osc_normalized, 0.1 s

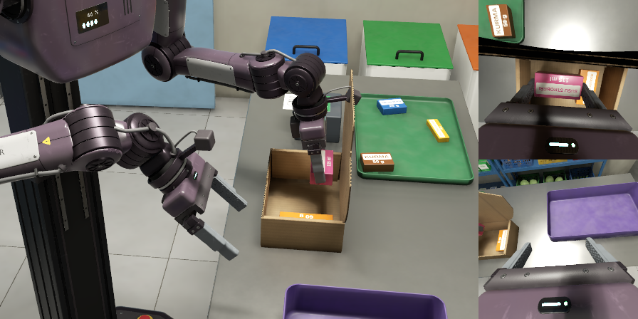R 490 -79 229, 59 39 -71, 55 -83 0, 110. L 397 305 107, 17 12 -98, 56 -83 0, 87. Base. Camera 1061 -741 944, -54 63 -56, 76 65 0

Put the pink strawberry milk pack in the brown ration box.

[0.000, 0.000, 0.000, 0.000, 0.000, 0.000, -1.00, 0.003, 0.003, -0.130, 0.000, 0.000, 0.000, -0.41, 0.000, 0.000, 0.000]
